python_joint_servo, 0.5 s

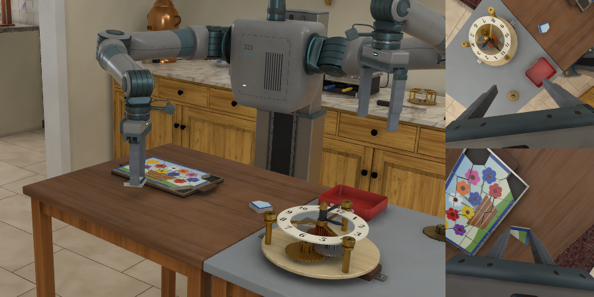R joints 92 17 -100 76 -87 82 -57, 698 -65 53, 1 -1 -100, 90 44 0, 53. L joints 118 71 -96 95 -79 109 -16, 529 524 283, 0 0 -100, -67 -74 0, 125. Torso joints 657. Base. Camera 1874 923 607, -82 -50 -29, -53 85 4
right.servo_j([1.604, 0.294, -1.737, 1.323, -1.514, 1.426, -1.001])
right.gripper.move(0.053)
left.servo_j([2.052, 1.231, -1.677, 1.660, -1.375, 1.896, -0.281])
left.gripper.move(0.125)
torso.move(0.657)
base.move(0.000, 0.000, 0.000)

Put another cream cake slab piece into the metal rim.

right.servo_j([1.604, 0.176, -1.745, 1.501, -1.530, 1.407, -0.163])
right.gripper.move(0.048)
left.servo_j([2.052, 1.230, -1.677, 1.661, -1.375, 1.896, -0.279])
